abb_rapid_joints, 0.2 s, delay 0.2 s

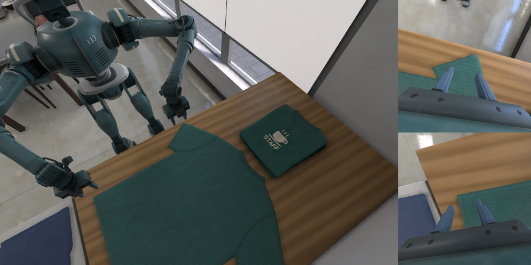R joints 99 30 -117 63 -72 75 -151, 588 -245 89, -1 0 -100, 0 100 0, 50. L joints 101 45 -111 93 -82 76 -134, 496 234 98, 0 -1 -100, 0 100 -1, 50. Torso joints 363. Base. Camera 1013 83 849, -46 22 -86, 52 85 -6
T_ROB_R: MoveAbsJ [99.0,29.7,-116.6,62.6,-72.1,74.9,-151.5], vmax, fine, tool0;
T_ROB_R: g_MoveTo 50.4;
T_ROB_L: MoveAbsJ [100.8,44.8,-111.0,93.3,-82.3,76.0,-134.0], vmax, fine, tool0;
T_ROB_L: g_MoveTo 50.3;
Set_torso [362.8];
Set_base [0.0,0.0,0.0];

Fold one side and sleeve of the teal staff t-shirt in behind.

T_ROB_R: MoveAbsJ [95.9,26.2,-116.0,56.0,-71.9,74.2,-154.0], vmax, fine, tool0;
T_ROB_L: MoveAbsJ [98.4,45.4,-111.6,91.1,-83.6,74.0,-136.4], vmax, fine, tool0;
